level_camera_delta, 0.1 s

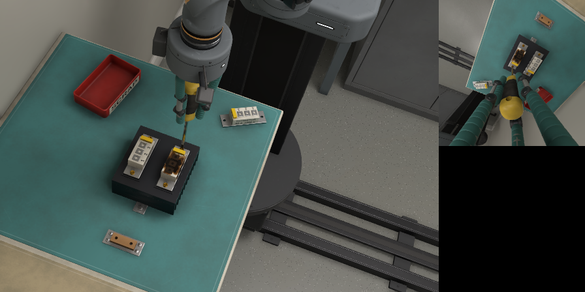R 65 873 648, 0 100 1, -64 1 -77, 28. Base. Camera 1915, 11 83 55, 99 -14 0

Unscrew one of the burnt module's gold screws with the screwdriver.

R501500499500552501491 B500500500
